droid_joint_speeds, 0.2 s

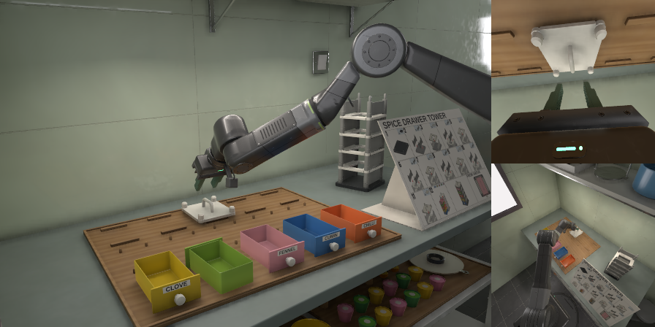R joints -41 75 45 -52 39 82, 783 426 97, 69 -7 -72, 10 100 0, 40. Torso joints 515. Base. Camera -127 965 410, 78 -58 -24, -60 -80 -3

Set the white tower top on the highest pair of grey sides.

[0.00, 0.15, 0.01, -0.16, -0.10, 0.20, 0.63, 0.000, 0.000, 0.000, 0.00]
